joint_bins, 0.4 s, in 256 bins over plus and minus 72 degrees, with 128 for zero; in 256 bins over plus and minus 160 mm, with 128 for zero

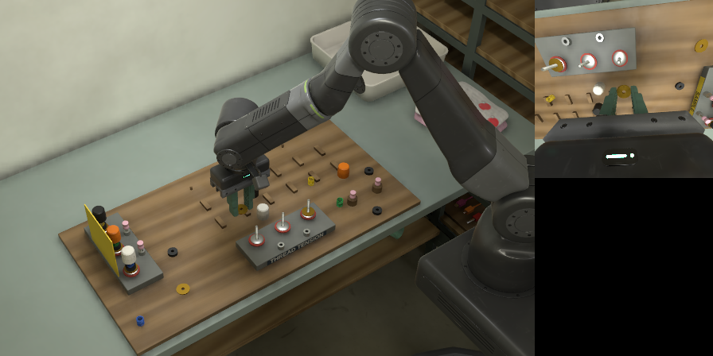R joints -48 47 83 0 49 48, 461 348 879, 0 0 -100, 0 100 0, 24. Torso joints 465. Base. Camera -524 936 2091, 59 -39 -70, -55 -83 0

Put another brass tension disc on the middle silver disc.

130 116 150 128 119 126 50 128 128 128 128
